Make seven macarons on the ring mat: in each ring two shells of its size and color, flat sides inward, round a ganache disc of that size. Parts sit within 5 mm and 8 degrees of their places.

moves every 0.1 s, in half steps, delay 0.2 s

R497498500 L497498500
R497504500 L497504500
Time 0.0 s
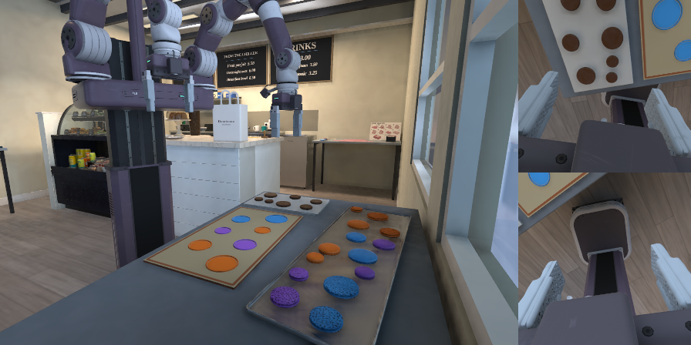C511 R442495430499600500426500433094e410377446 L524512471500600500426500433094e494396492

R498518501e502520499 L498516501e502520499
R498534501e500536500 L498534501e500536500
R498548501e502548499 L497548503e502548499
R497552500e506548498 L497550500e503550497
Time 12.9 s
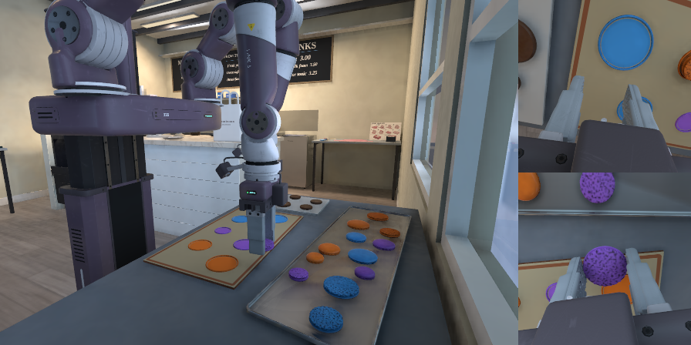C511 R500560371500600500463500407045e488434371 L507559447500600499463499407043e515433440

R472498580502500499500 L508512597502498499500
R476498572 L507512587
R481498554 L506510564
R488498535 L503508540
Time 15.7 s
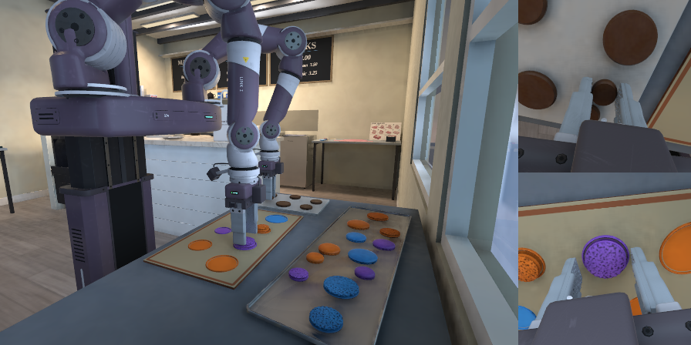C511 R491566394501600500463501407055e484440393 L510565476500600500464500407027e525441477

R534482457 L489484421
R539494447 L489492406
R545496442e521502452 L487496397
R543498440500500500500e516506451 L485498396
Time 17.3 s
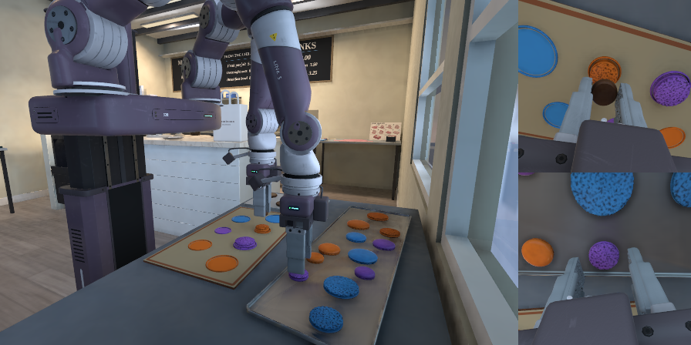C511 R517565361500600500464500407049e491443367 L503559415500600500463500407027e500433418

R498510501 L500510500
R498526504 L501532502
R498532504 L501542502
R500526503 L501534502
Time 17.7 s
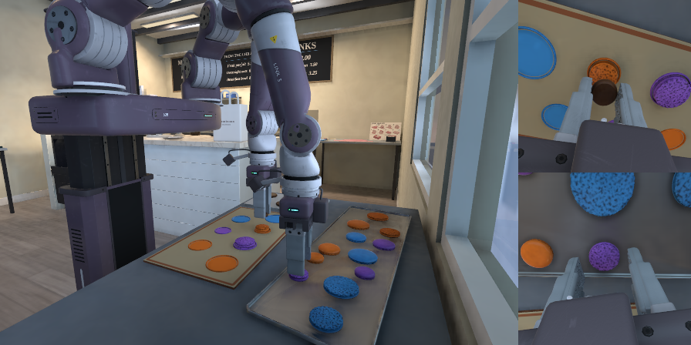C511 R517566361500600500464500407049e491443367 L503561415500600500463500407027e500433418

R498514501 L498520501
hold
hold
R498498501
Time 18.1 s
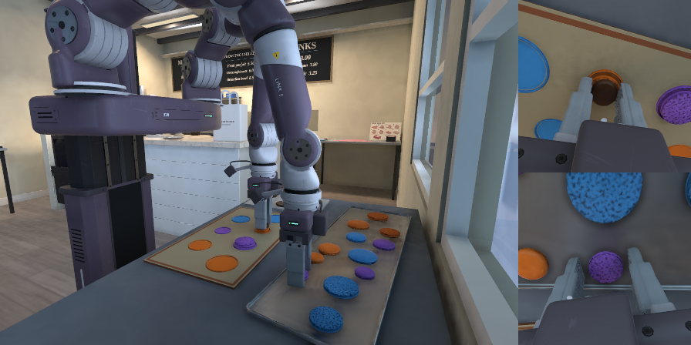C511 R517571361500600500464500407049e492449367 L504567415500600500463500407027e502441417

R498498501500500500483 L498500501500500500512
hold
hold
hold
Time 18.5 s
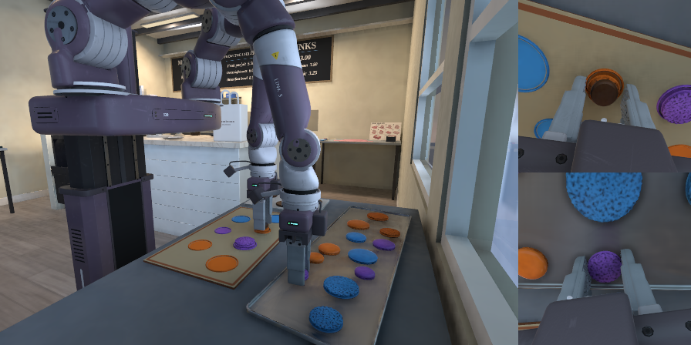C511 R517571361500600500464500407034e492449367 L504567415500600500463500407039e502441417

R498494501 L498494501
R498472501 L498478501
R495450504 L501464504
R488448516 L513462518
R475460532 L525470534500500500515
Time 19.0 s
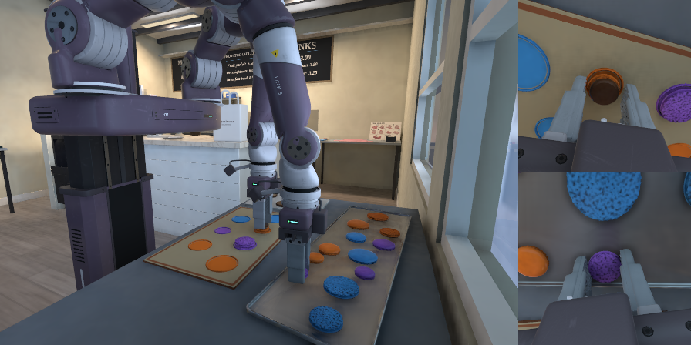C511 R517569361500600500464500407033e492447367 L504566415500600500463500407039e501439417

R461476553 L540482555
R450488568501502502500 L555490571
R443496577 L563496580
R438498581 L567498585
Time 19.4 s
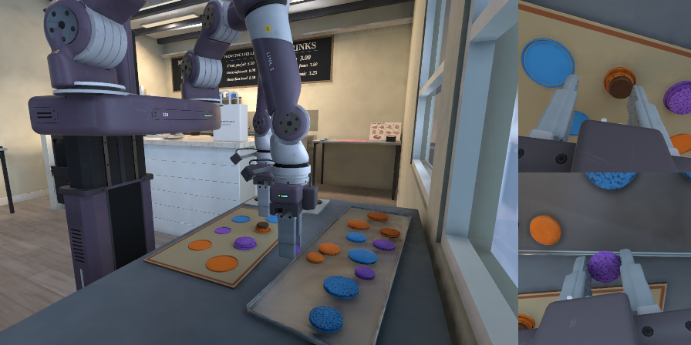C511 R513561367501600499464500407033e489437372 L509560421500600499463499407054e506433424

R435500581 L568498587502500499500
R435500581 L568498587
R437500582e473496569 L567498585e543502582
R437500582e468498573 L568500584e536506580
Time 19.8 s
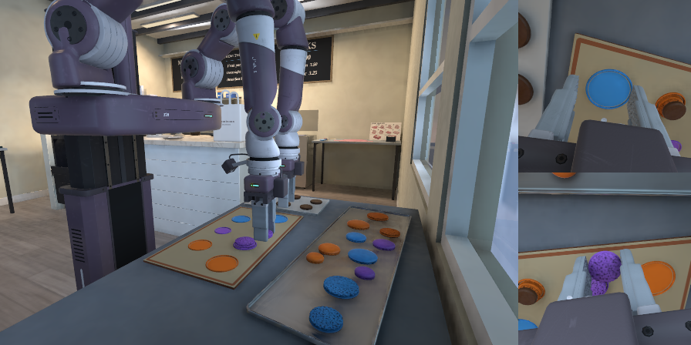C511 R501560383500600500463500407033e487434384 L523559439500600499463499407054e518433442

R437500582500500500500e472498578 L570502585e526510581
R438498581e478498581 L571504584e510508547
R443498577 L569508578e515520572
R449498566 L559510570e516524561
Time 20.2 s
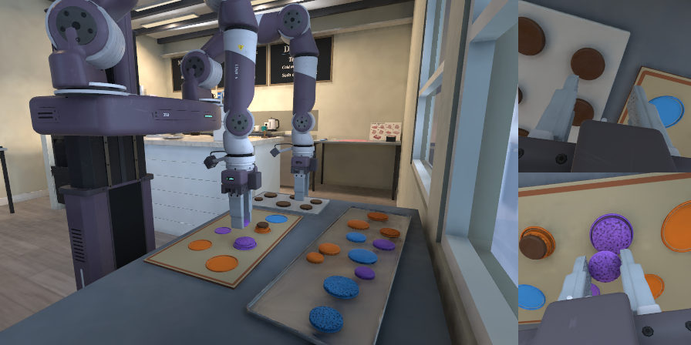C511 R487561400500600499463500407033e482433399 L537560457500600500463500407054e526434459

R462498547 L543510552e513520542
R474500531 L528506534e508514527
R486500515 L512502516
L503500503
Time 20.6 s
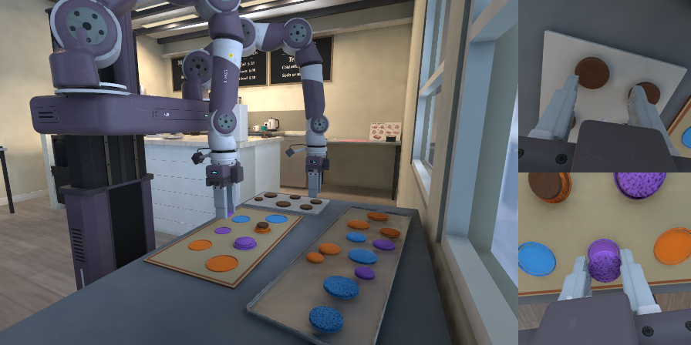C511 R477560414501600499463499407033e476433414 L549562471500600499463499407054e529438471

hold
hold
hold
hold
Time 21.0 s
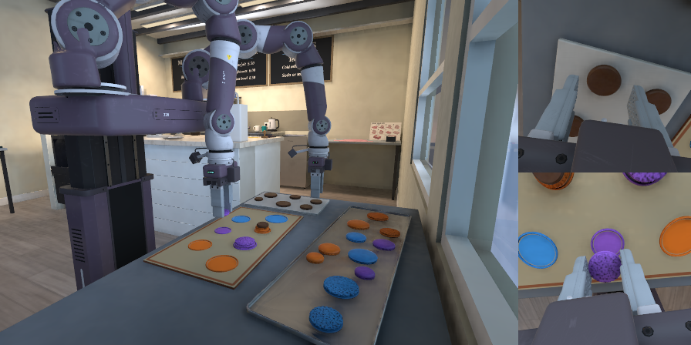C511 R476560416500600500463500407033e475433416 L551562473500600500463500407054e529439473

hold
L497496497
hold
L496498498
hold
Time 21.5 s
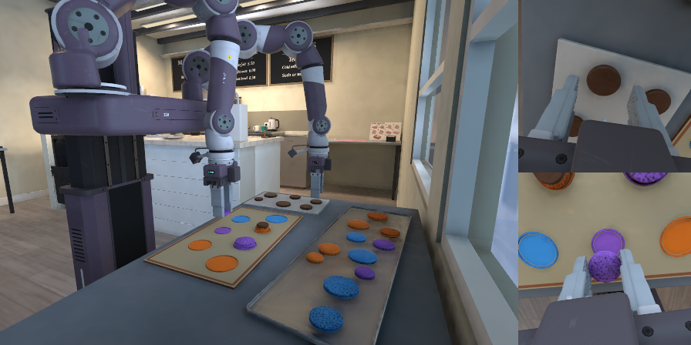C511 R476560416500600500463500407033e475433416 L551562473500600500463500407054e529439473

hold
R496528495 L497516500
R496554493 L498532501
R496554493 L498534501
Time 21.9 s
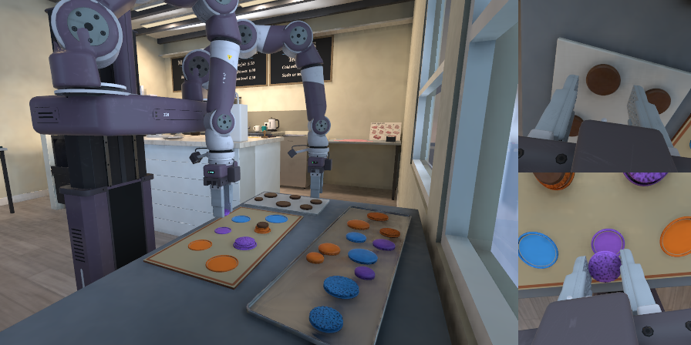C511 R476561416500600500463500407033e475433416 L551562473501600500463500407054e529439473

R497534497 L500520500
R496516498 L497508500
hold
hold
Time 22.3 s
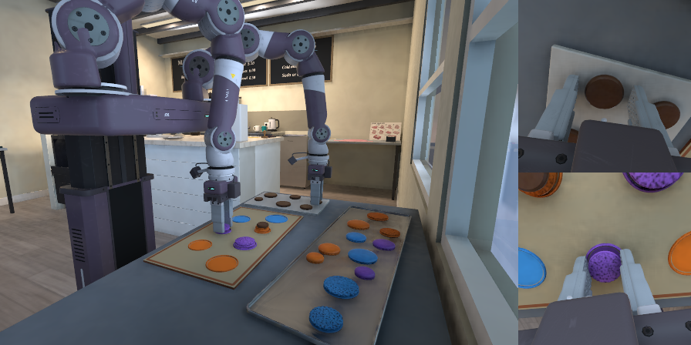C511 R476571415500600500463500407033e478443416 L551569474500600500463500407054e531445473

R499498498502500499511 L499498498500500500480
hold
hold
hold
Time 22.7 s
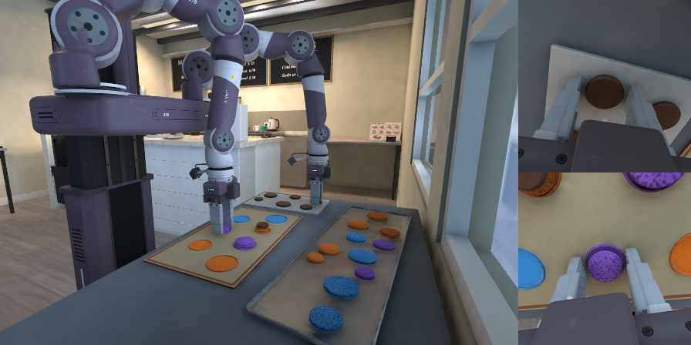C511 R476571415501600500463500407044e478443416 L551569474500600500463500407040e531445473

R497496500 L497494500
R496474498 L496474498
R500452494 L495454494
R508450479 L486452481
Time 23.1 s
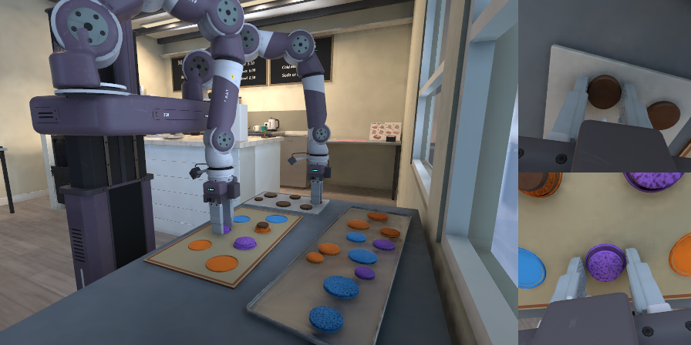C511 R476570415501600500463500407044e478443416 L551568474500600500463500407035e531445473

R518462463500500500516 L474464464
R532478440 L460478442
R543490422 L448488426
R550496411 L436494415
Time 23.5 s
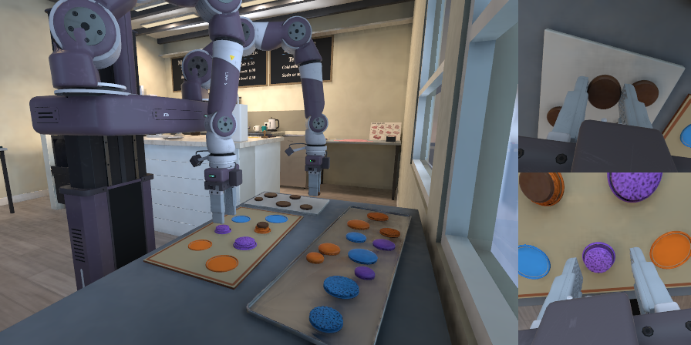C511 R478561410501600501463501407061e478434411 L547560469501600500463500407035e528437470

R551498407 L433496412
R550498405e524502412 L432498411
R551498404497500500500e527502415 L433498409
R554498404e514506419 L433500409
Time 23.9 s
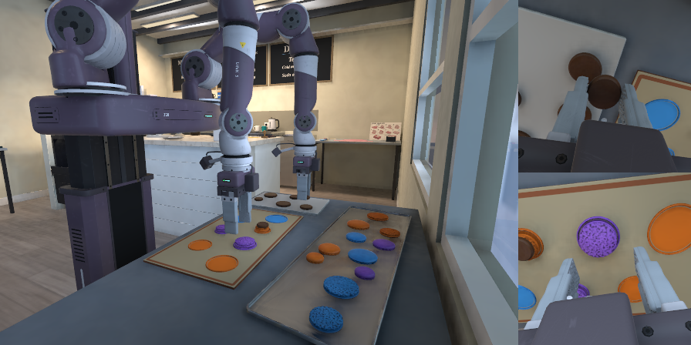C511 R489561391500600501463501407060e484433393 L534559451501600500463500407035e524433456

R554498404 L436500410
R556496406 L436498410
R557494404 L438494408
R556498406 L438498408
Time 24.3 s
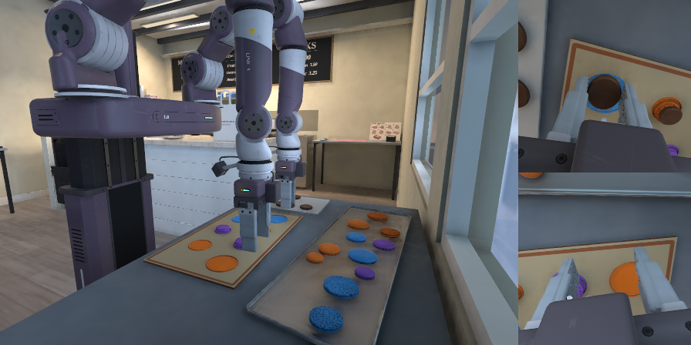C511 R499561372500600500463500407060e488434376 L520560432501600500463500407035e515433438

R553500406 L439498407
R553504406 L438498405
R553510406e492544451 L439498407
R549516414 L443498411500500500500
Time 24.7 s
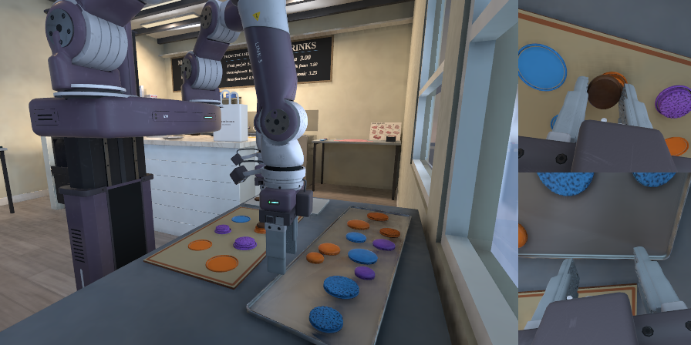C511 R511561353500600501463501407060e488436361 L507560414501600500463500407035e502434422

R543516425 L450498422
R532514445 L464498441
R521510466 L477498459
R511506485 L490496480
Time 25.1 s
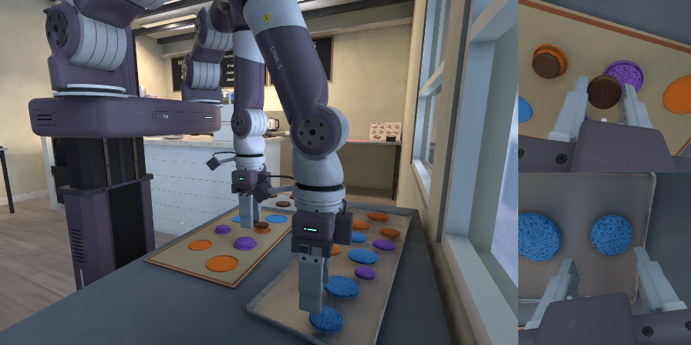C511 R520564335500600501463501407060e488446352 L495560397500600500463500407035e491434407

L498496491
hold
hold
hold
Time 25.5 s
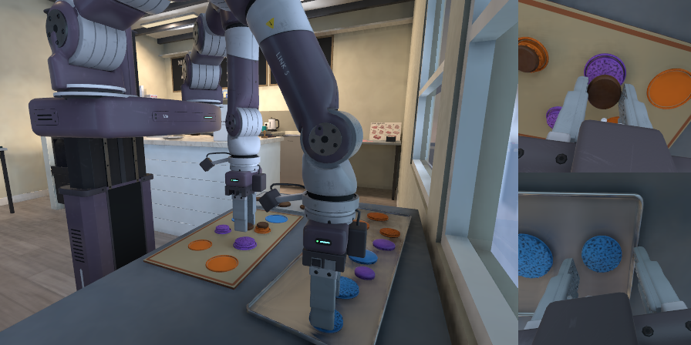C511 R522565332500600501463501407060e488449349 L493560394500600499463499407035e488434404

hold
L501498502
R501496504
Le470518563
L500498503e469516562
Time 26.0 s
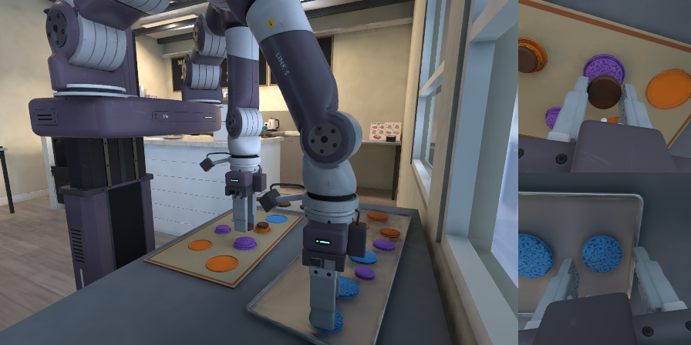C511 R522565332500600501463501407060e488449349 L493560393500600499463499407035e488434404

Le469516562
Le469516562
hold
hold
R498514504 L498520504
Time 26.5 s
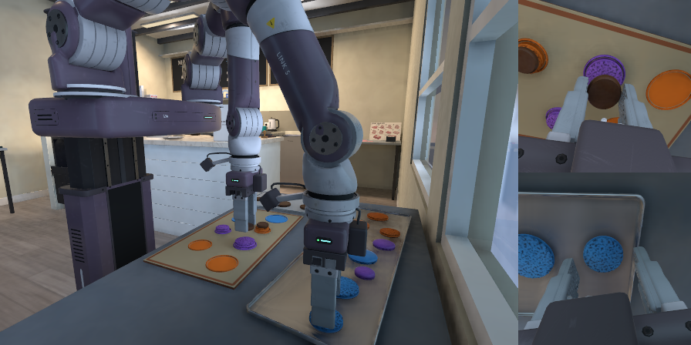C511 R523565332500600501463501407060e488449350 L493560393500600500463500407035e488434404

R500528506 L497540503
R501528504 L497538503500500500500
R501516502 L497524503
R500506503 L497510503
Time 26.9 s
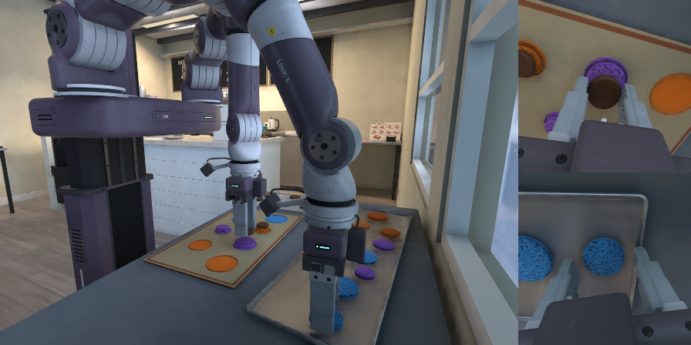C511 R523568333500600501463501407060e488452350 L493564394500600500463500407035e489438402

hold
L500500503
hold
R498500501500502500482 L500500503500500500514
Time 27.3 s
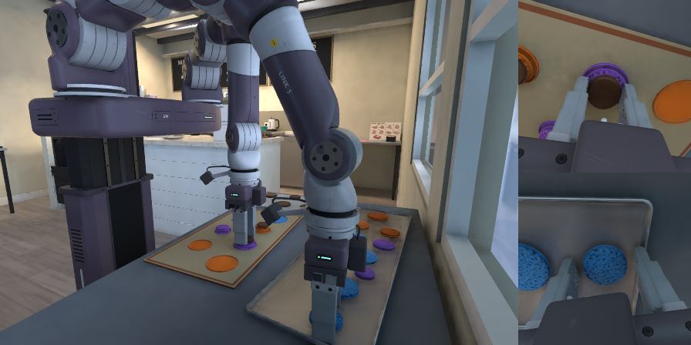C511 R523571333500600500463501407061e489454350 L493567394500600500463500407035e489441402

hold
R498500504500500500500
hold
R498486504 L500488500
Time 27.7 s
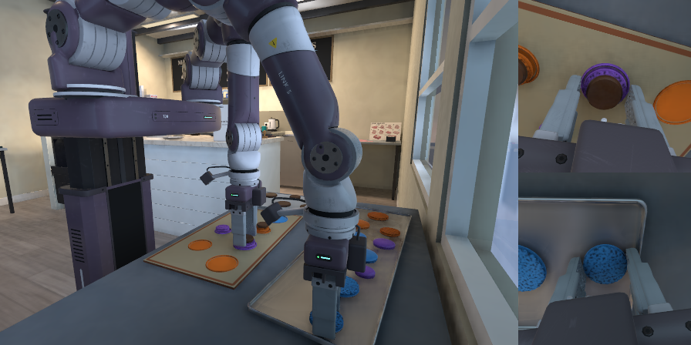C511 R523571332500600500463500407045e489454350 L493567394500600500463500407049e489441402

R498462504 L501468502
R496448514 L503458513
R488452532 L510464529
R481468551 L516476545500500500505
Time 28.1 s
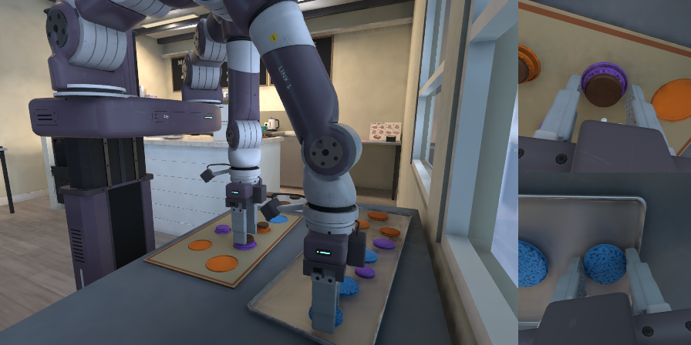C511 R523568333500600500463500407044e488451350 L493565394500600500463500407049e489439402

R479484564 L522486558
R477492571 L524494567
R472496583 L531498577
R466498597 L535498589
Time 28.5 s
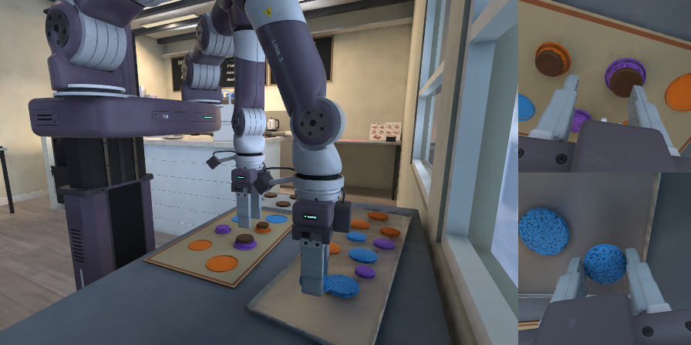C511 R520561342501600500463500407044e488442355 L496559402500600500463500407054e493433407

R462498605 L536498596
R462498608 L538498597
R462500608 L541498598
R461500607 L541498598
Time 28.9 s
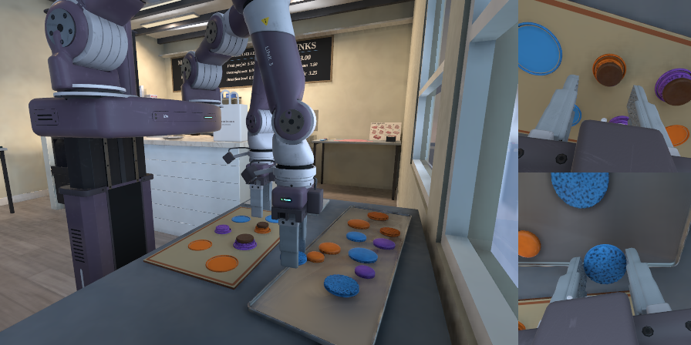C511 R513560360501600500463500407044e488437367 L504559419500600500463499407054e506433417

R461498607 L539498596
R462498608 L539498596
R462498608 L541498595
R461498607 L541498595
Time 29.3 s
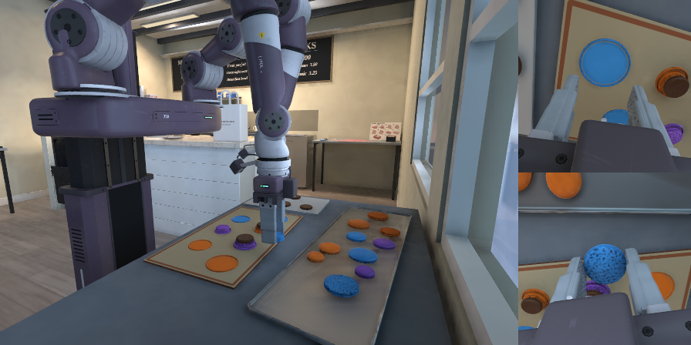C511 R506560382500600499463500407044e488435383 L512559439500600499463499407054e520433435

R461500607 L541498595
R461500607 L541498595502498499500
R461498607 L541500595
R459498605 L541504592502500499500
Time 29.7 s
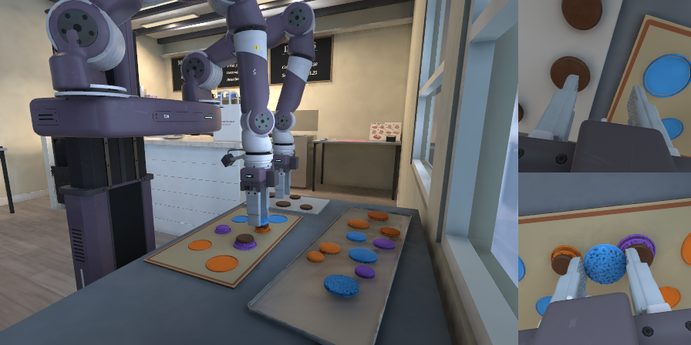C511 R498560404500600499463499407044e484434401 L521559459500600499463499407054e529433458

R461498598 L540508588
R465500590 L538510579
R473500569 L529510560
R482498546 L519508539
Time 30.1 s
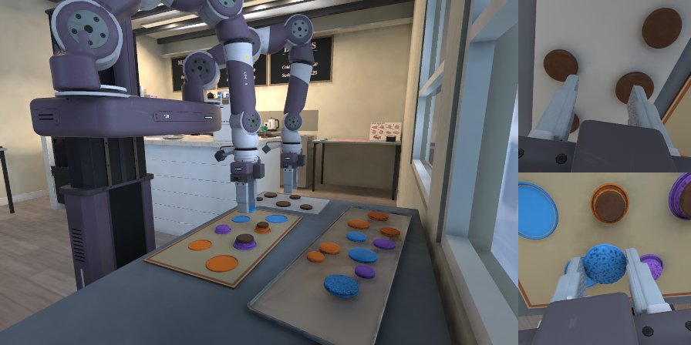C511 R491560425501600499463499407044e477434418 L530560479500600499463499407054e530433479

R490498522 L509504519
L504500505
L500498500
Le462504493
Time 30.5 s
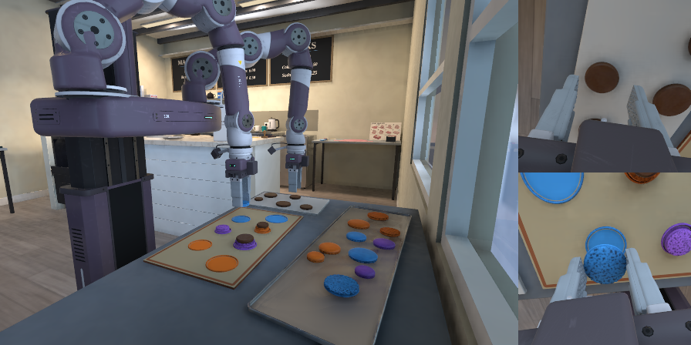C511 R487560436500600499463499407044e473435425 L534562489500600499463500407054e529435488

Le463504495
Le462504493
R497498500 Le462504493
Le462504493
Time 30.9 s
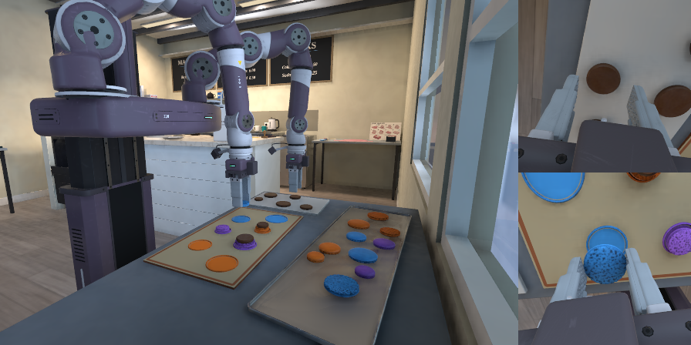C511 R487560436500600499463500407044e473435425 L534562489500600500463500407054e529435488

Le462504493
Le480500502
R497500497 L498498501
Le463504498
R497498497 Le463504495
L497498500
Le463504495
Le463504495
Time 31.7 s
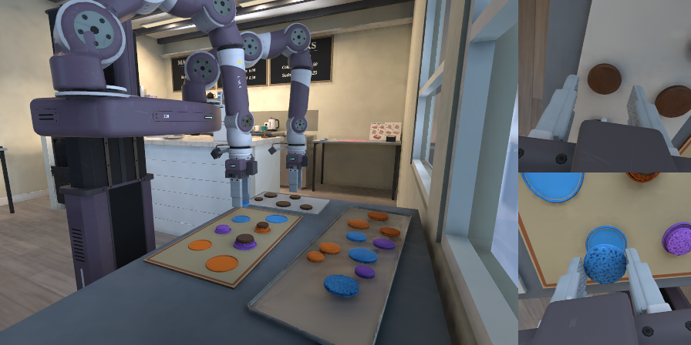C511 R487560436500600499463500407044e473435425 L535562489500600500463500407054e529435488

Le463504495
Le463504495
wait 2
R496528498 L499518498
R495554497 L499536498
R495552497 L499536498
R499532498 L499522498
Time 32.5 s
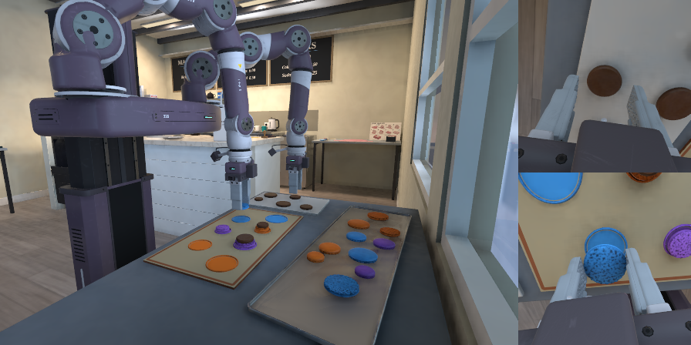C511 R486564436500600499463499407044e473437426 L534565489500600500463500407054e530437488

R499514498
R497504500 L496500498
hold
hold
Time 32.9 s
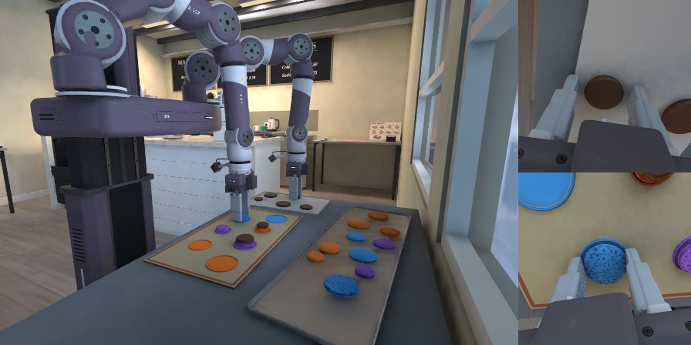C511 R486570435500600499463499407044e475444427 L535569489500600500463500407054e531442488

L500498500
R499498498500500500511 L500498500500500500480
hold
hold
hold
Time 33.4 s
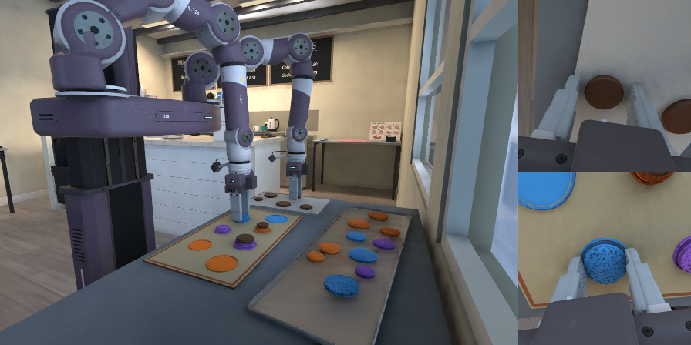C511 R486570436500600499463499407046e475444427 L535569489500600500463500407040e531442488

R499486498 L496484498
R499464498 L496462498
R504452489500498500500 L489450491
R514456474500494500500 L479456476
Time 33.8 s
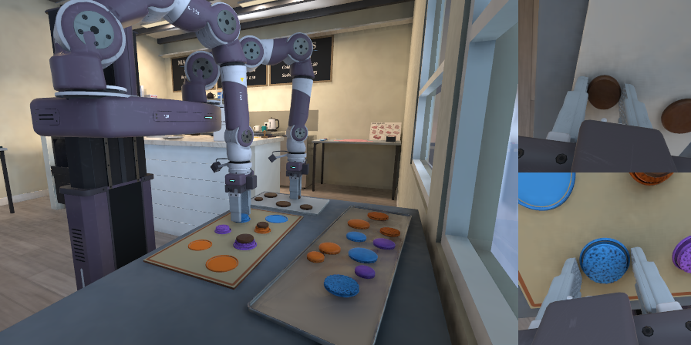C511 R486569435500600499463499407055e475443427 L535568489500600500463500407035e531441488

R530472455500488500494 L464470459
R544486435500484500500 L450484443
R553494421500480500500 L438492429
R559496413500478500500 L431496422
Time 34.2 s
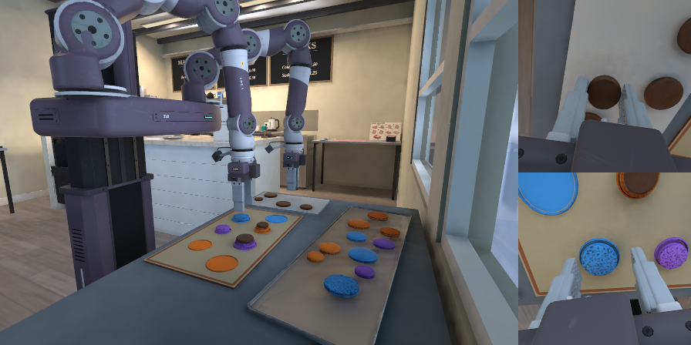C511 R490561431500600500467500405053e476436421 L531560485500600500463500407035e529433484

R561498412499478498500 L431496422
R560498410499478498500 L428498422
R561498412499478498500 L428498422
R562498410497478500500 L428498422
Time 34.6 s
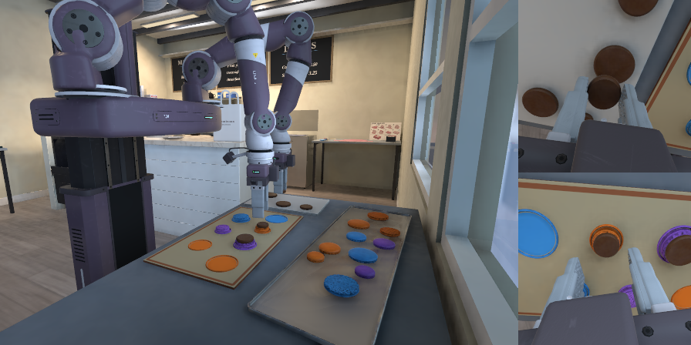C511 R502560414500600501482501402049e484435407 L518559469500600500463501407035e529433468

R561502409497478500500 L428498422
R561508409499478498500 L427500420
R558514414499478498500 L433500423
R553516421499480498500 L438500429
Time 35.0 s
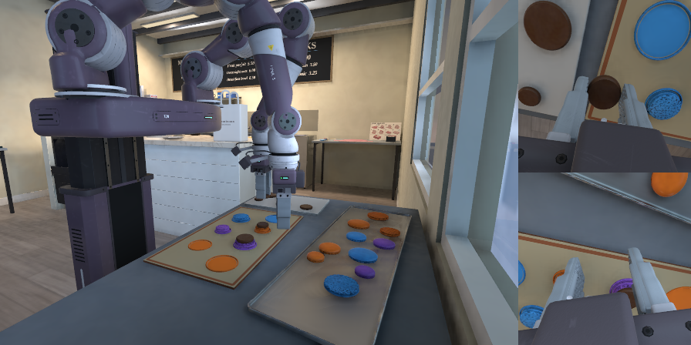C511 R515560396499600501498500400049e490438392 L503559453500600501463501407035e524437444

R544516438499484498500 L450500443
R530514458499488498500 L464500459
R517510477 L479500479
R508504491 L491500492
